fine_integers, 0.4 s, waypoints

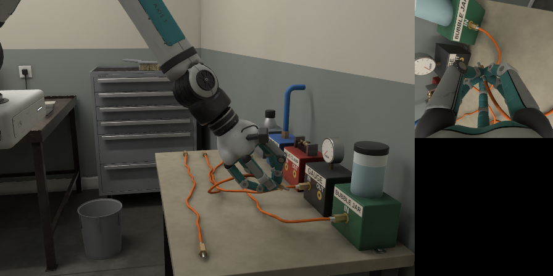R 678 -201 94, 61 -11 -78, -63 53 -57, 7, tips 0 -13 141, 11 -5 143, 7 7 142, -8 8 142, -12 -5 143. Base. Camera 410 -897 384, 18 95 -26, 98 -19 0
67764,-20117,9420,-11909,22653,-5472,667,0,-1295,14109,1052,-453,14285,699,718,14213,-754,807,14244,-1183,-473,14283,0,0,0

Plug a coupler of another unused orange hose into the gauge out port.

71837,-17213,5461,-14471,17560,-6306,2382,0,833,12517,-2414,842,10795,-1510,-2130,10829,1529,-2057,10856,2296,821,10870,-1,0,1
